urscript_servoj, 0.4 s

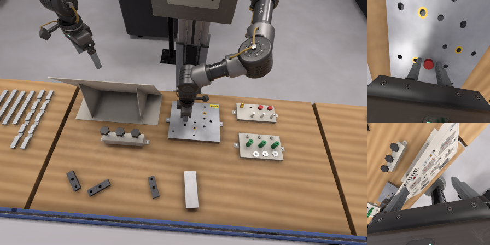R joints 134 49 -133 125 -69 19 -167, 430 -360 333, 0 0 -100, -56 -83 0, 110. L joints 79 1 -115 86 -64 -9 90, 455 27 39, 0 0 -100, 100 7 0, 36. Torso joints 879. Base. Camera 942 57 857, -48 -4 -88, -14 99 3
servoj([2.3403, 0.8597, -2.3137, 2.1734, -1.2043, 0.3232, -2.9213]) # right
rq_move(0) # right
servoj([1.3803, 0.0092, -2.0138, 1.5094, -1.1159, -0.1645, 1.5707]) # left
rq_move(172) # left
set_torso([0.879])
set_base([0.000, 0.000, 0.0000])

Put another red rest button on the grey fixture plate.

servoj([2.3404, 0.8578, -2.3127, 2.1746, -1.2040, 0.3234, -2.9184]) # right
servoj([1.4270, 0.0651, -1.9826, 1.6277, -1.1570, -0.1669, 1.6230]) # left
rq_move(163) # left
set_base([0.000, 0.000, 0.0001])
